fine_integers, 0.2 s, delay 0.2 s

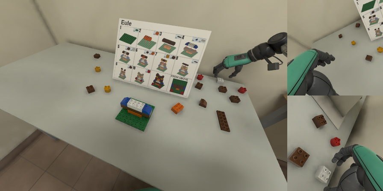R 634 -554 52, 20 -23 -95, 48 87 -10, 57, tips 15 10 125, 24 82 126, 6 83 125, -10 40 66, -22 39 59. L 498 299 333, 0 -1 -100, -99 17 0, 96, tips 15 12 123, 21 -106 124, 4 -106 125, -13 -107 122, -28 -104 102. Base. Head -9 29. Camera 222 -14 383, 67 -14 -73, -15 -99 5
63351,-55449,5160,7030,27891,-2494,5693,1475,1050,12450,2355,8212,12571,620,8274,12543,-981,4029,6578,-2155,3891,5927,49770,29908,33289,20246,-23991,118,9600,1512,1202,12308,2106,-10567,12423,400,-10621,12529,-1251,-10690,12154,-2810,-10440,10220,0,0,0,-1598,5135

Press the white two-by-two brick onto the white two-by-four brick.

63385,-55513,3892,7168,27884,-2398,4759,1475,1550,12450,2355,7812,12571,620,7774,12543,-984,4039,6567,-2134,3889,5930,49793,29929,33262,20244,-23987,116,9600,1512,1203,12308,2106,-10567,12423,400,-10621,12530,-1251,-10690,12154,-2810,-10440,10220,-2,1,0,-1585,5137
